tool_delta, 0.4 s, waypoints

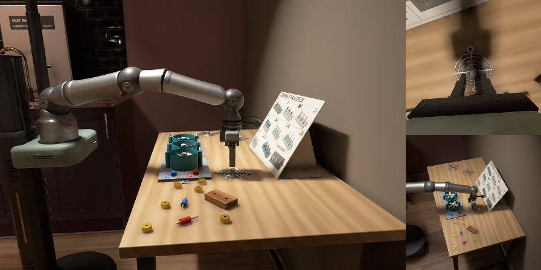R 100 326 965, 0 100 0, -12 0 -99, 34. Camera 374, 0 23 97, 100 2 0

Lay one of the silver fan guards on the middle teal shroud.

R502499529500500500500
